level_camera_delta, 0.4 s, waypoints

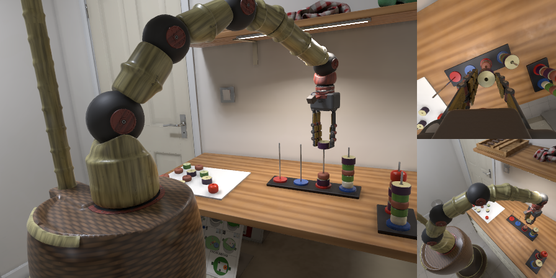R 410 289 1050, 1 100 0, 62 0 -78, 43. Base. Camera 482, -2 23 97, 100 8 0

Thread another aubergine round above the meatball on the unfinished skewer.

R500574500500500500499 B500500500
